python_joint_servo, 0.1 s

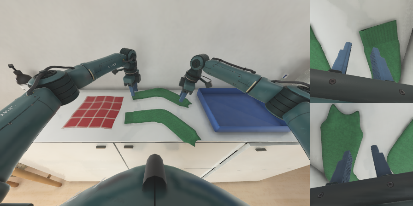R joints 81 33 -78 77 87 -85 147, 562 -151 65, 6 19 -98, -97 24 -1, 36. L joints 88 13 -86 48 -94 91 -69, 614 123 66, 1 -1 -100, 97 -24 1, 36. Torso joints 343. Base. Head 0 43. Camera 111 0 441, 73 0 -68, 0 -100 0
right.servo_j([1.418, 0.571, -1.366, 1.344, 1.517, -1.489, 2.566])
right.gripper.move(0.036)
left.servo_j([1.527, 0.227, -1.501, 0.837, -1.640, 1.580, -1.201])
left.gripper.move(0.036)
torso.move(0.343)
base.move(0.000, 0.000, 0.000)
head.move(0.000, 0.750)

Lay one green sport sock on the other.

right.servo_j([1.377, 0.552, -1.389, 1.280, 1.497, -1.434, 2.516])
left.servo_j([1.483, 0.157, -1.516, 0.703, -1.658, 1.522, -1.267])
